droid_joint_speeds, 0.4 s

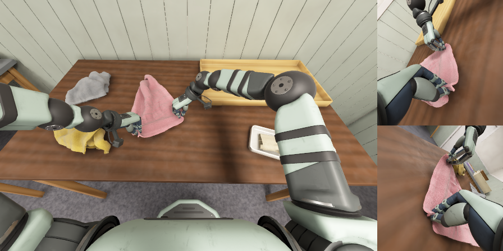R joints 110 5 40 67 -1 -49 -89, 538 41 18, -1 5 -100, -21 98 5, 0, tips 12 31 105, 18 43 106, 4 44 106, -11 38 102. L joints 160 22 -5 135 -9 3 -49, 421 202 62, -1 0 -100, -84 54 0, 0, tips 14 -32 105, 18 -43 106, 2 -41 105, -11 -38 102. Torso joints 606. Base. Head 0 55. Camera 126 1 528, 57 0 -82, 0 -100 0

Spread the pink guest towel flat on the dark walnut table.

[0.03, 0.01, 0.01, 0.01, 0.01, -0.02, 0.01, 1.00, 0.000, 0.000, 0.000, 0.000, 0.000, 0.000, 0.000, 0.000, 0.000, 0.000, 0.000, 0.000, 0.05, -0.02, -0.01, 0.00, 0.00, -0.04, 0.02, 1.00, 0.000, 0.000, 0.000, 0.000, 0.000, 0.000, 0.000, 0.000, 0.000, 0.000, 0.000, 0.000, 0.091, 0.000, 0.000, 0.000, 0.00, 0.00]
